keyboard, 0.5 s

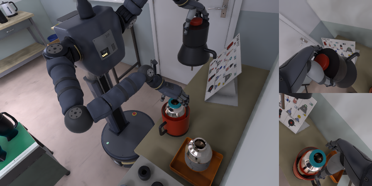R 68 613 546, 4 100 7, 98 -2 -20, 96, tips 15 -11 123, 21 104 124, 4 105 126, -12 105 121, -28 102 103. L 197 357 745, 0 100 0, -85 0 -53, 96, tips 15 8 123, 21 -114 118, 4 -112 123, -13 -108 121, -29 -106 101. Camera 860, -12 70 71, 99 17 0

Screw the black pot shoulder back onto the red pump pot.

R> a24 f42 s43 i12 e13 l6 L> a64 f3 s97 q1 x5
